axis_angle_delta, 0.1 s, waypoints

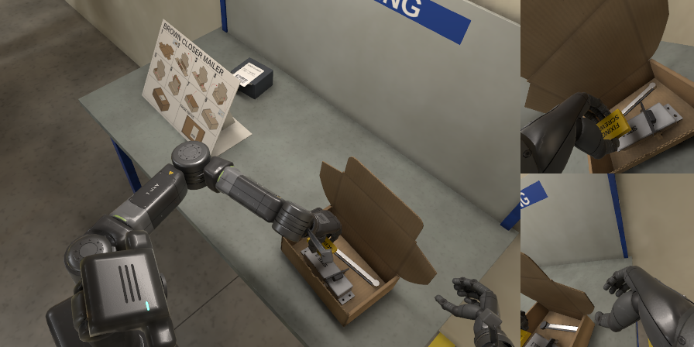R 636 -241 203, 0 79 -62, 100 0 0, 44, tips 15 17 125, 21 77 126, 4 77 125, -13 77 122, -27 80 109. L 522 42 116, 0 0 -100, -100 0 0, 40, tips 15 -18 124, 21 -73 126, 4 -73 125, -13 -72 121, -28 -69 109. Base. Camera 87 -283 1107, 35 49 -80, 82 -58 0

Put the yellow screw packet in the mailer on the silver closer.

right position: 0.0 0.1 0.0; rotation: -0.94 -0.25 0.23 0.1; gripper: 4.4; thumb: 0.0 0.0 0.0; index: 0.0 -0.1 0.0; middle: 0.0 0.0 0.0; ring: 0.0 -0.1 0.0; little: 0.0 0.0 0.0
left position: 0.1 0.1 -5.6; rotation: -0.09 -0.26 -0.96 0.3; gripper: 2.5; thumb: 0.1 -2.3 -0.5; index: 0.0 1.2 -0.3; middle: 0.0 0.7 -0.2; ring: 0.1 0.4 0.0; little: 0.0 0.0 0.0
base: 0.0 0.0 0.0
